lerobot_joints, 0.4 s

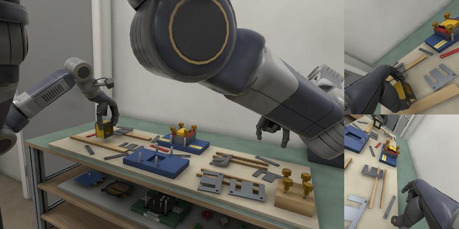R joints 41 69 -54 48 84 -84 -67, 609 -302 92, 0 0 -100, 44 90 0, 46, tips 15 5 124, 15 89 125, 6 44 74, -10 40 66, -21 39 60. L joints 70 34 -70 119 26 -90 20, 451 264 84, 0 0 -100, -100 -6 0, 49, tips 15 -11 124, 24 -75 125, 6 -75 125, -10 -41 57, -21 -41 52. Torso joints 560. Base. Camera -166 -335 329, 86 45 -23, 47 -88 4
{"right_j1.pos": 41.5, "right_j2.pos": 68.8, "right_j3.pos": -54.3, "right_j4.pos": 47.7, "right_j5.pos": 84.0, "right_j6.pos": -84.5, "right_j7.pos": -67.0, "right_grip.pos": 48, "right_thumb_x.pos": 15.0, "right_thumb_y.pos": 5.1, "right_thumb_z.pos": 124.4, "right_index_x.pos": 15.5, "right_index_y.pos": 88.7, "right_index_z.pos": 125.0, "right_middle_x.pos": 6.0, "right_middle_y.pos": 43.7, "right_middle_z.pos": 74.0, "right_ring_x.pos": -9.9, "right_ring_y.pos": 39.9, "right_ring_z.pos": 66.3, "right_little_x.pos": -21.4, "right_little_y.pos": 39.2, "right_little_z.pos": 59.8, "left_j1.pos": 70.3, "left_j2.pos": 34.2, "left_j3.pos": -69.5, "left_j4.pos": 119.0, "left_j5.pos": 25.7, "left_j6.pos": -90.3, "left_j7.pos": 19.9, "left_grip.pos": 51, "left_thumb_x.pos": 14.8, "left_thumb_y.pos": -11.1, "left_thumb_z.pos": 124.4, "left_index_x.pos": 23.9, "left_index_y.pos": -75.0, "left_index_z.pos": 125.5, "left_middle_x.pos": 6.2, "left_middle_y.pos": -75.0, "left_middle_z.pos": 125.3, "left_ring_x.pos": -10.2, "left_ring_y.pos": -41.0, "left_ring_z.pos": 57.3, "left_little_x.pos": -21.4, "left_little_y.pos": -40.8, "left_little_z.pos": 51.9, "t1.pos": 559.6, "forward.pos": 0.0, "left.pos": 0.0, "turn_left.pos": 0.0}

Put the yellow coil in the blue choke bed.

{"right_j1.pos": 41.5, "right_j2.pos": 68.8, "right_j3.pos": -54.3, "right_j4.pos": 47.8, "right_j5.pos": 84.0, "right_j6.pos": -84.5, "right_j7.pos": -67.0, "right_grip.pos": 48, "right_thumb_x.pos": 15.0, "right_thumb_y.pos": 5.0, "right_thumb_z.pos": 124.4, "right_index_x.pos": 15.5, "right_index_y.pos": 88.7, "right_index_z.pos": 124.9, "right_middle_x.pos": 6.0, "right_middle_y.pos": 43.7, "right_middle_z.pos": 74.1, "right_ring_x.pos": -9.9, "right_ring_y.pos": 39.9, "right_ring_z.pos": 66.3, "right_little_x.pos": -20.8, "right_little_y.pos": 39.5, "right_little_z.pos": 59.6, "left_j1.pos": 49.0, "left_j2.pos": 42.0, "left_j3.pos": -65.7, "left_j4.pos": 125.9, "left_j5.pos": 23.7, "left_j6.pos": -105.1, "left_j7.pos": 39.5, "left_grip.pos": 35, "left_thumb_x.pos": 16.1, "left_thumb_y.pos": -34.4, "left_thumb_z.pos": 121.3, "left_index_x.pos": 22.4, "left_index_y.pos": -62.8, "left_index_z.pos": 123.4, "left_middle_x.pos": 6.3, "left_middle_y.pos": -63.7, "left_middle_z.pos": 122.0, "left_ring_x.pos": -10.0, "left_ring_y.pos": -42.6, "left_ring_z.pos": 55.7, "left_little_x.pos": -21.0, "left_little_y.pos": -40.8, "left_little_z.pos": 51.7, "t1.pos": 559.6, "forward.pos": -0.2, "left.pos": 0.2, "turn_left.pos": 0.0}
